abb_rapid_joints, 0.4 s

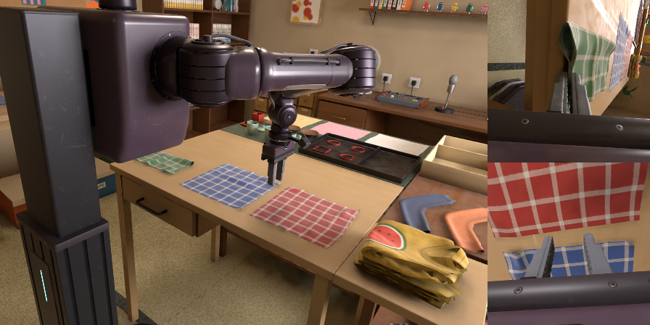R joints 93 35 -109 99 -72 -1 63, 470 -149 862, 0 0 -100, -100 0 0, 36. L joints 39 68 -74 47 -56 70 78, 418 466 794, 31 -82 -49, 1 -51 86, 3. Torso joints 728. Base. Camera -388 -655 1332, 74 55 -39, 61 -79 6
T_ROB_R: MoveAbsJ [92.7,35.4,-109.2,98.8,-72.2,-0.7,62.8], vmax, fine, tool0;
T_ROB_R: g_MoveTo 36.1;
T_ROB_L: MoveAbsJ [39.4,68.4,-74.3,46.7,-55.7,69.5,78.2], vmax, fine, tool0;
T_ROB_L: g_MoveTo 2.9;
Set_torso [728.3];
Set_base [0.0,0.0,0.0];

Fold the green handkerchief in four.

T_ROB_R: MoveAbsJ [92.6,35.4,-109.2,98.7,-72.1,-0.7,62.7], vmax, fine, tool0;
T_ROB_L: MoveAbsJ [18.4,78.6,-47.0,69.8,-50.1,49.8,88.2], vmax, fine, tool0;
T_ROB_L: g_MoveTo 0.5;
Set_base [0.0,-0.1,0.0];
